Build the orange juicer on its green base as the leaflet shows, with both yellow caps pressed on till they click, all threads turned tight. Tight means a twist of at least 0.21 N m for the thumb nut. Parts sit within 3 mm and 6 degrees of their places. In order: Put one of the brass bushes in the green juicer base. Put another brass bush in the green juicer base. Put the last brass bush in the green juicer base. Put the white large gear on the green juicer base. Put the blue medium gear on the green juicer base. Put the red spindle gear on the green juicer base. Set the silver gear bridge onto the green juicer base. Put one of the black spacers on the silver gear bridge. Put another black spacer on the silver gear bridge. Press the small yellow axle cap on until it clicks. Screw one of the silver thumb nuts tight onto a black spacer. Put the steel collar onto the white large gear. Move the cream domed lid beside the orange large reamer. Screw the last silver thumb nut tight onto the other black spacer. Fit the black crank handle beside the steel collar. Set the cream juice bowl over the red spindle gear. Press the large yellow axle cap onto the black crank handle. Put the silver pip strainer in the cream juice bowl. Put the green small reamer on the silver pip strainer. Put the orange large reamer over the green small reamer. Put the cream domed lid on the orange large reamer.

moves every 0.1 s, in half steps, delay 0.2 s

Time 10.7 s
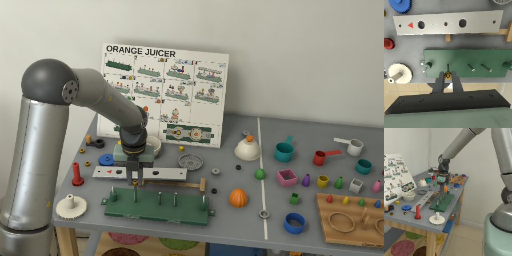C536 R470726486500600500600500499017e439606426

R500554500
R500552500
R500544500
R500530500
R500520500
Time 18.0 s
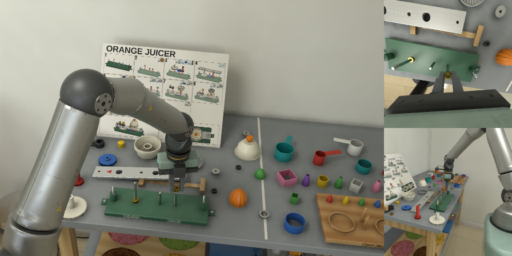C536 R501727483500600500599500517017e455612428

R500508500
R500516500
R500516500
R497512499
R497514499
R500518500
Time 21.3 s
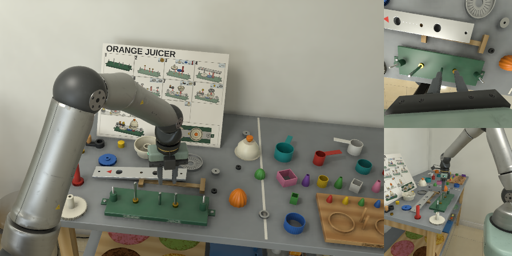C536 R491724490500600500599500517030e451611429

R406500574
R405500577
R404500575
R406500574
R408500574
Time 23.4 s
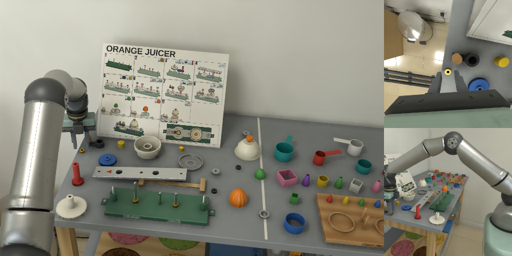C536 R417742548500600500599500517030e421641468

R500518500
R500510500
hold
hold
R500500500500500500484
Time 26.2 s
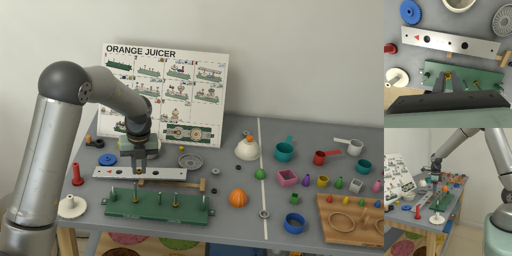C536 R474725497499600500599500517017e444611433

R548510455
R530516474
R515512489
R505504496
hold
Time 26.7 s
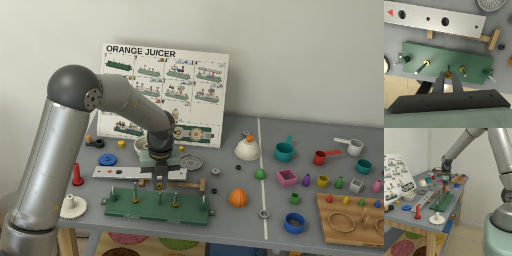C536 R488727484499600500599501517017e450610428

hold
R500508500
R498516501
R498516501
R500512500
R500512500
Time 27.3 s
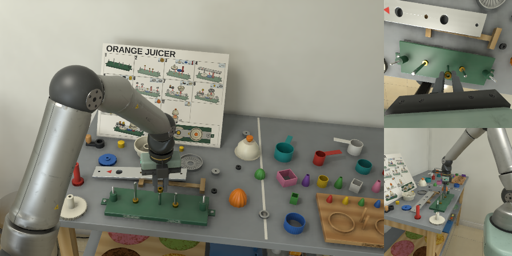C536 R488729484500600500599500517017e450610429

R500516500
R500526500
R500534500
R501538502
R500538500
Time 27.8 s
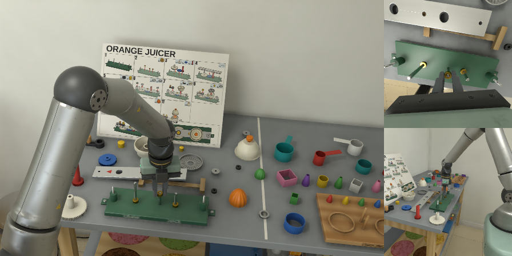C536 R488734484500600500599501517017e452612431

R500530500
R500520500
hold
hold
hold
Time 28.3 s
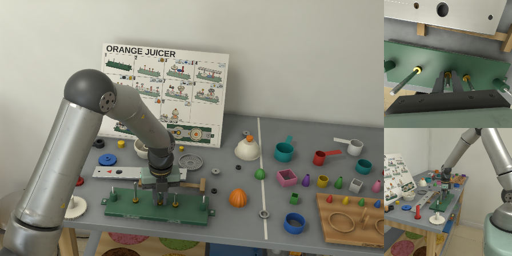C536 R488743484500600500599500517017e455616435

R500500500502500499510
hold
hold
hold
R500494500
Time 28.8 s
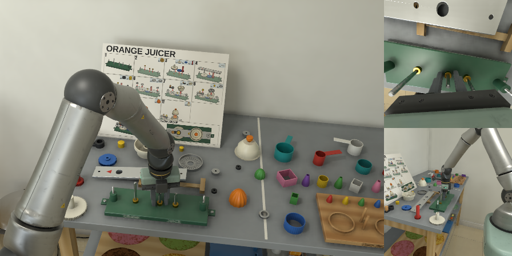C536 R488743484500600501599500517027e455616435

R500482500
R500460500
R500436500
R500422500
R500416500
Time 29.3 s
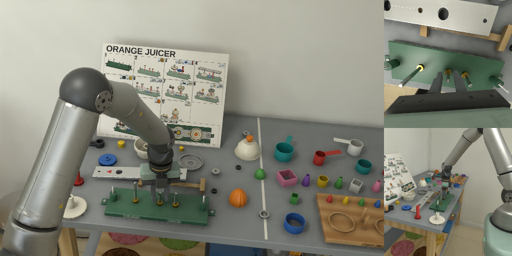C536 R488737484500600501599500517027e453614433

R493424499
R482442499
R460464498498502501505
R433484497
R408496495
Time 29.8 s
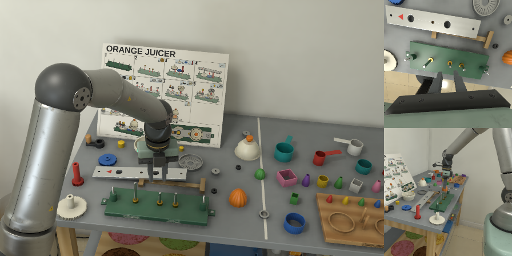C536 R486717484500600501599500516028e446606423

R391500496
R380500496
R379500494
R379508494
R381520494
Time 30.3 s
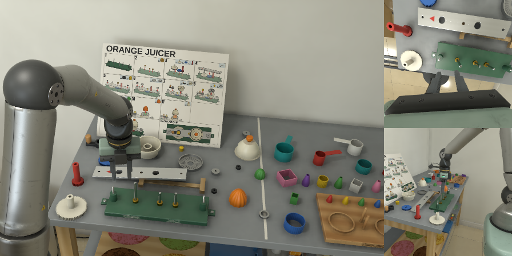C536 R457716483500600500599500516032e435602416

R388538495
R400558496
R422562497
R448546497
R473524499
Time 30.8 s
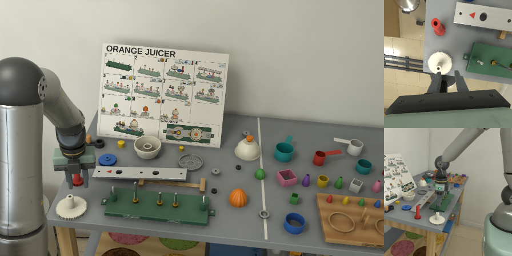C536 R427726481500600500599500516032e427601417

R491510500
hold
R500500500
hold
R500506500
R502518499
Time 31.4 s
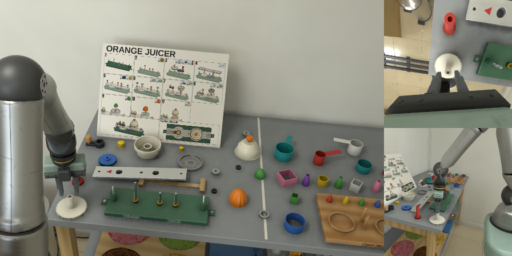C536 R422731480500600500599500516032e426603422

R502528499
R500534500
R500530500
R500522500
R500512500
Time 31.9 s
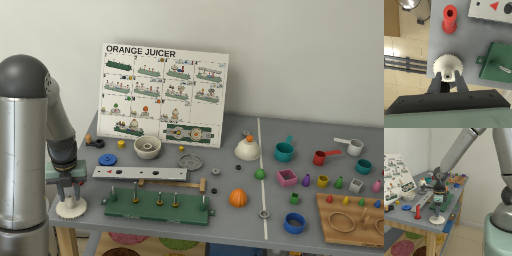C536 R422738480500600500599500516032e426605427

R500506500
hold
hold
R500498500500498500483
hold
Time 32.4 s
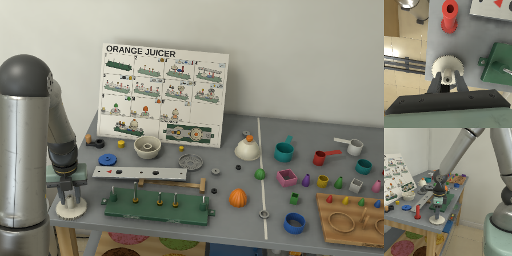C536 R422740480500600500599500516032e426607430

R500500500
hold
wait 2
R500490500
R502474499
R509452500
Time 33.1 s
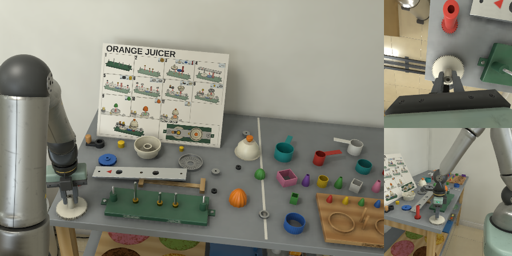C536 R422740480500600500599500517019e426606430

R521432504
R546420506
R569418509
R592424510
R606434512
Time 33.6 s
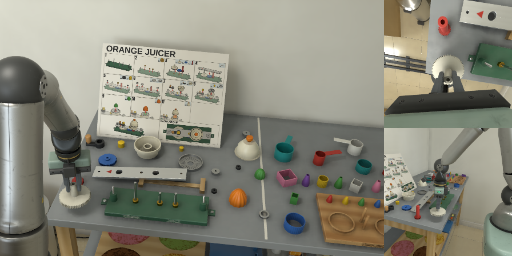C536 R428725481500600500599500517019e427602418

R613454513
R610476512
R597492512
R581502510
R555510506
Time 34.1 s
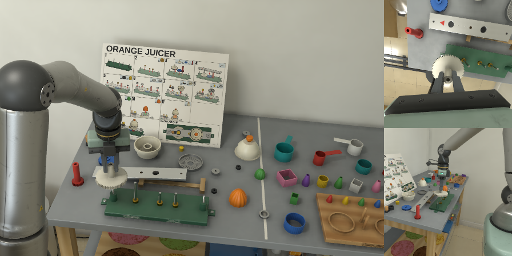C536 R456710484499600500599501517019e433601413

R535516504
R516510502
hold
hold
hold
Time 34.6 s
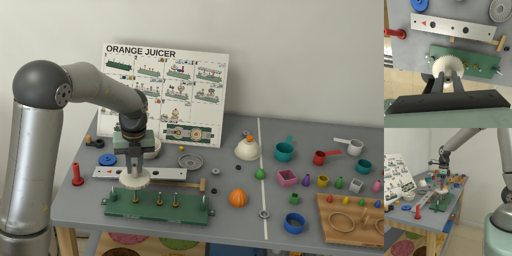C536 R470712486500600500599500517019e438603418

R498510501
R498518501
R498518501
R500514500
R499518498
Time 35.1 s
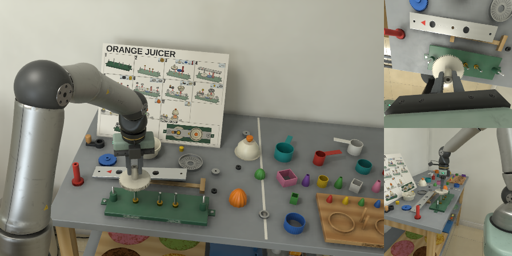C536 R470714486500600500599500517019e438603419

R500526500
R500540500
R500550500
R500552500
R500548500
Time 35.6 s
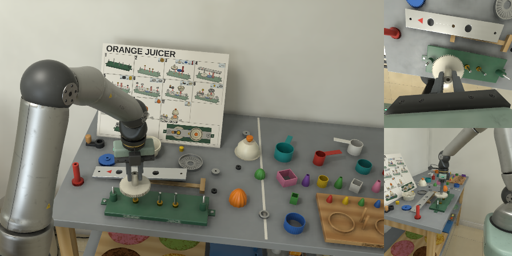C536 R470721486500600500599500517019e440605423

R500538500
R500524500
R500512500
hold
hold
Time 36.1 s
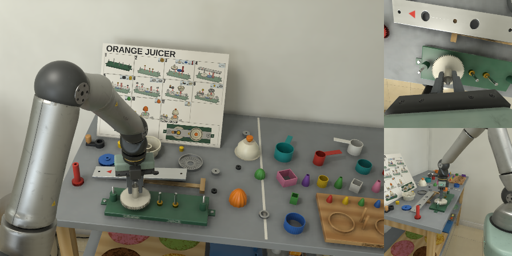C536 R470733486500600500599500517019e443609430

R500500500500500500510
hold
hold
hold
R500494500
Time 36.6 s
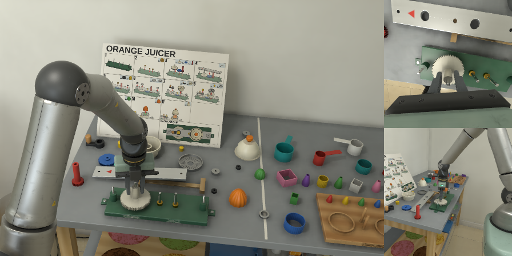C536 R470733486500600500599500517029e443609430

R500484500
R500466500
R500446500
R500440500
R500450500
R497470503
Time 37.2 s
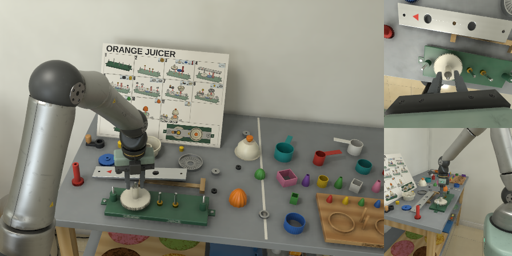C536 R470726486500600500599500517029e441606425

R493488510
R487496525500500500503
R477500543
R465502564
R453502582
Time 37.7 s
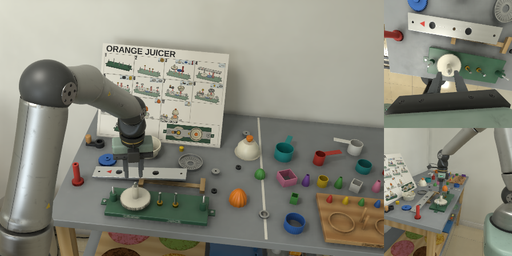C536 R468718489500600500599500517033e439605423

R447506593
R445516599
R445534599
R445556599
R448570591
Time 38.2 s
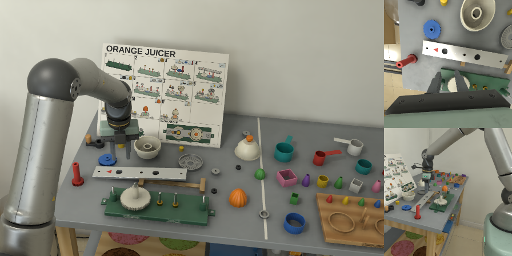C536 R455720512500600500599500517032e438612438

R456576579
R468564560
R480544539
R491522519
R497508508
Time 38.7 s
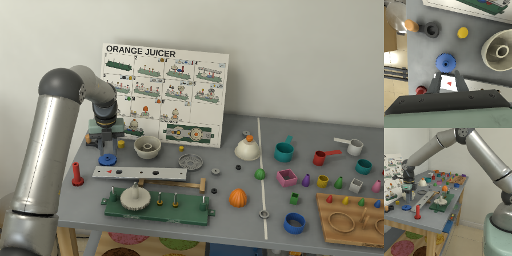C536 R442738534500600499599500517032e434630459

R501502502
hold
hold
R500510500
R500520500
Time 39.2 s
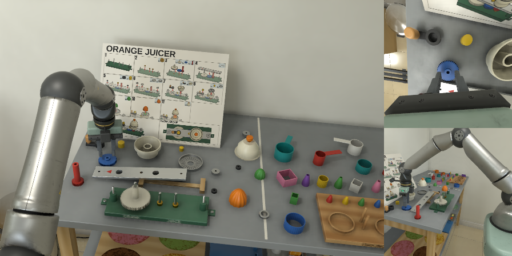C536 R441741537500600500599500517032e434632461

R500520500
R502514499
R500508500
hold
R500500500
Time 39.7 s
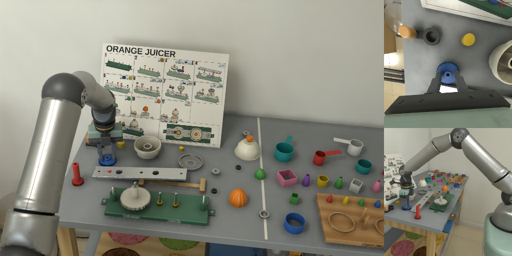C536 R441744537500600500599500517032e434634463

R500500500500502500483
hold
R500500500
hold
hold
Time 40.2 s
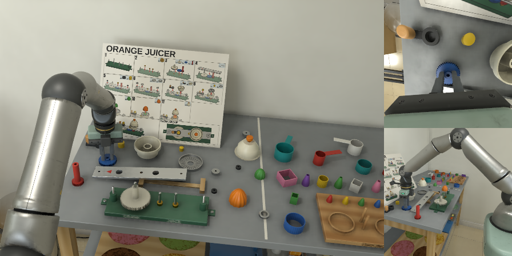C536 R441745537500600500599500516019e434634463

hold
R500488500
R500472500
R501448497
R506430493
R519424478
R534430463
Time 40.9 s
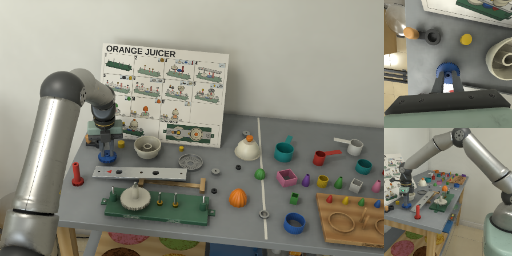C536 R441739537500600500599500516019e434631460

R551450442
R566474427500498500500
R573490417
R577496411
R577500411
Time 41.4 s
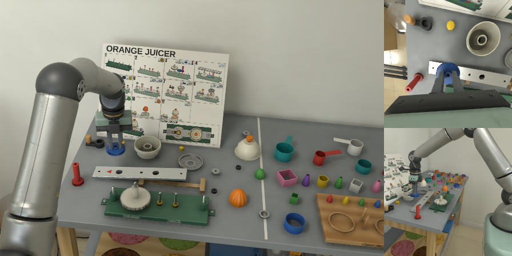C536 R452723524500600501599500516019e438619447

R577500413
R577500413497498499500
R577500413
R570500421
R559502435
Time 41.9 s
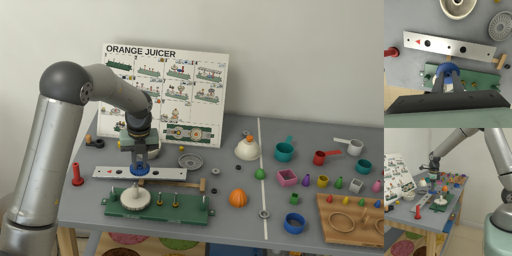C536 R474723500500600500598500517019e445611433

R541510454
R525516472
R510510489
hold
R500500500
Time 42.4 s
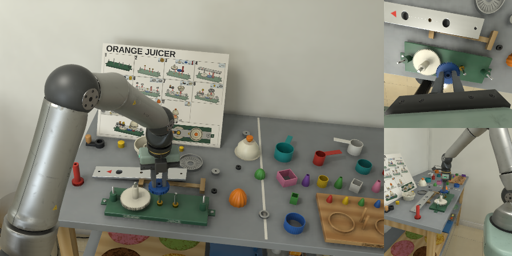C536 R488725484500600500598500518019e449609426

hold
R500502500
R500510500
R500518500
R500516500
R500512500
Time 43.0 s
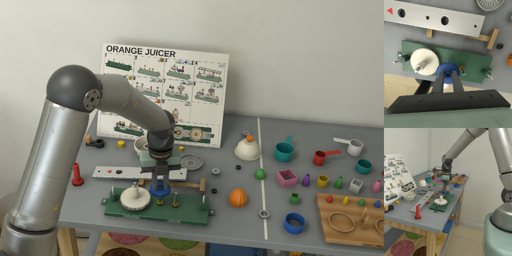C536 R488727484500600500598500518019e450609427

R500516500
R500522500
R500532500
R500538500
R501532502
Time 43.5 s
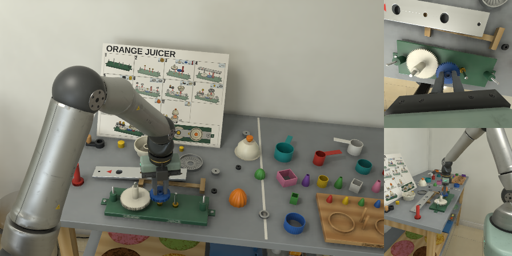C536 R488732484500600500598500518019e451611429

R500522500
R500512500
hold
hold
R500500500500500500510
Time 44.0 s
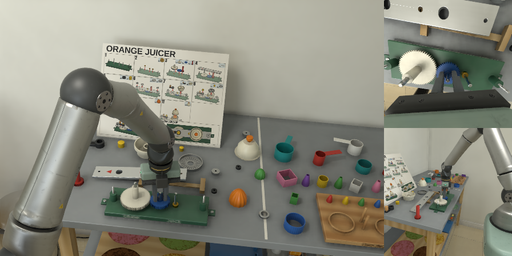C536 R489738484500600500598500518019e454614433

hold
hold
hold
R500494500
R500484500
R500464500
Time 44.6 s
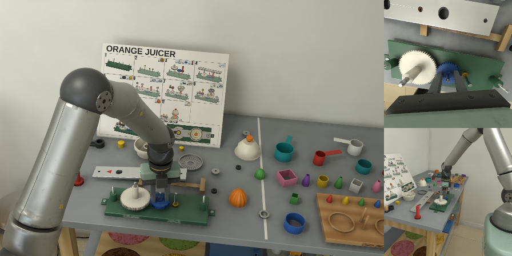C536 R489738484500600500598500518029e454614433

R500442500
R496430502
R489428505
R470442511500498500503
R449462518
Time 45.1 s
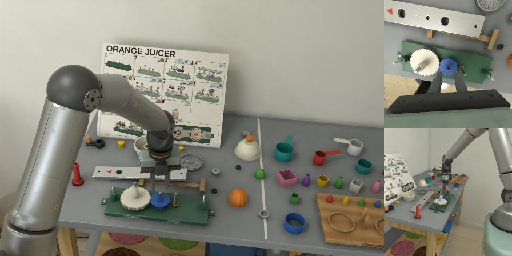C536 R488724484500600500598500518029e450609427

R427482528500498500500
R409494536
R399498538500496500500
R395500540
R396500542501498502500
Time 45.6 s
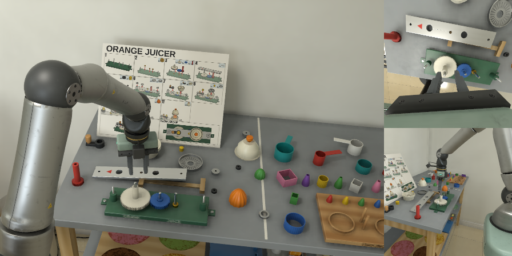C536 R469717491501600500598499519032e441605423

R396500542501496502500
R393502541
R393502541498496501500
R402510537
R416526533500498500500
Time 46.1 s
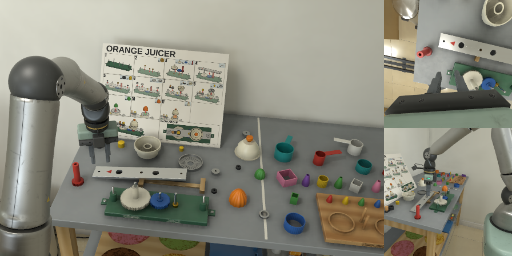C536 R439717502500600500597500523032e432606428

R435534527
R457532517501498502500
R479520507
R493508503
R498502501
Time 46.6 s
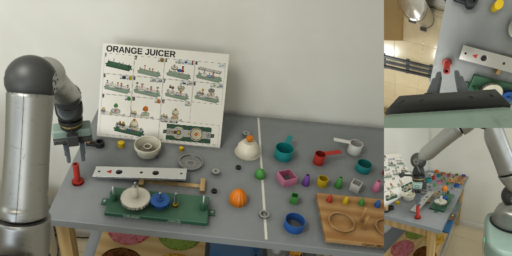C536 R421724509500600500597500525032e426611437

hold
hold
R500514500
R502528499
R502534499
R500532500
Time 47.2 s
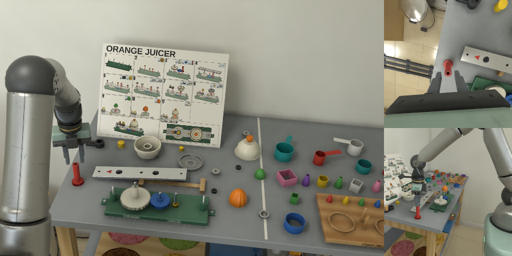C536 R421727509500600500597500525032e426611438

R499526498
R500518500
R500510500
hold
hold
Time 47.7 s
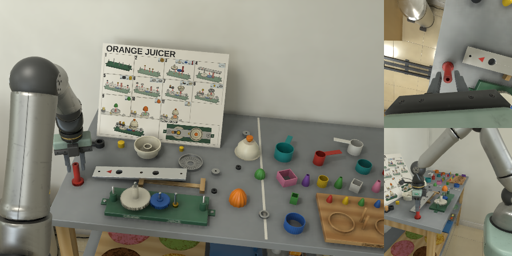C536 R421734509500600500597500525032e427614442

R500498500502500499484
hold
hold
hold
R500500500498500501496
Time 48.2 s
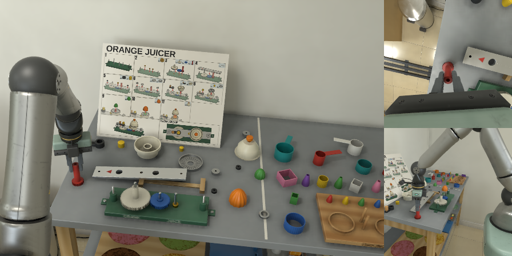C536 R421734509500600501597500525019e426614442

hold
hold
hold
R500486500
R502470499
R513444494
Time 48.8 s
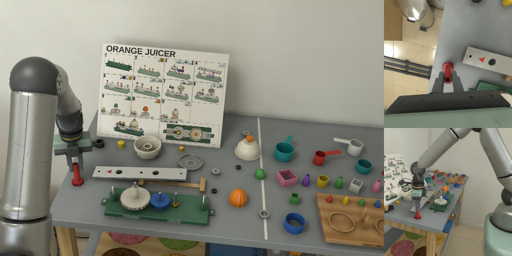C536 R421734509500600500597500525019e426614443

R530424489
R557412481500502500500
R582412472
R602422464499504498500
R614438461499504498500
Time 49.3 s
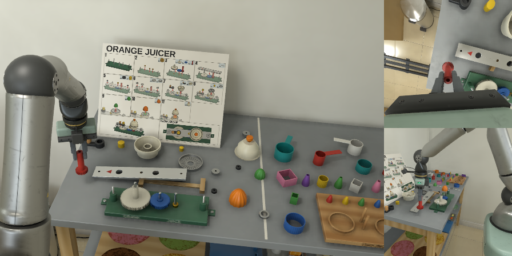C536 R428717507500600500597500524019e428608432

R616464462500504500500
R618486461498504501500
R617496459499504498500
R618500461499504498500
R616502462500504500500
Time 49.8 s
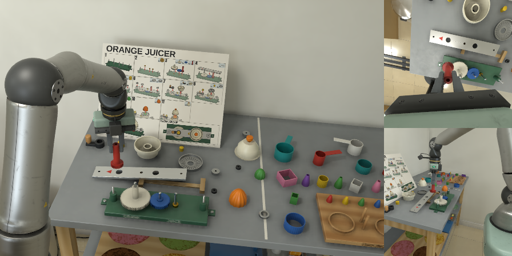C536 R459703497500600500598500521019e435603420

R615508462500504500500
R604526463500504500500
R591544468
R565544480499502498500
R538532487
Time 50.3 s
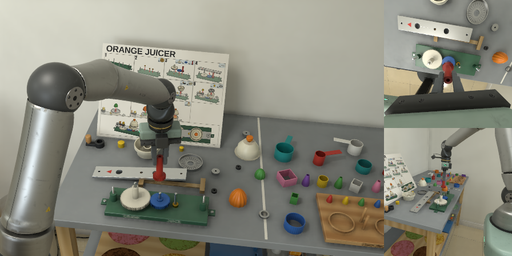C536 R490706486499600500599501517019e445605421

R516516493
hold
hold
hold
R499510503
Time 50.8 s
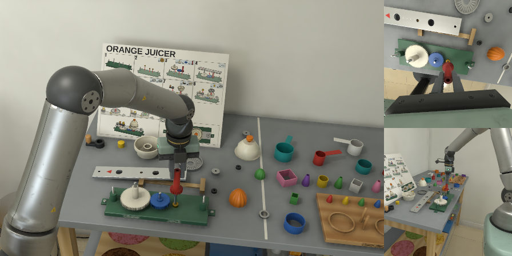C536 R501713483500600500599500516019e450608424

R499518503
R501518502
R500512500
R499516498
R500526500
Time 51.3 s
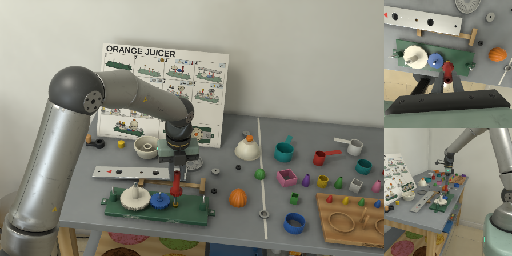C536 R500716483500600500599500516019e451609425

R500536500
R500540500
R500534500
R500526500
R500512500
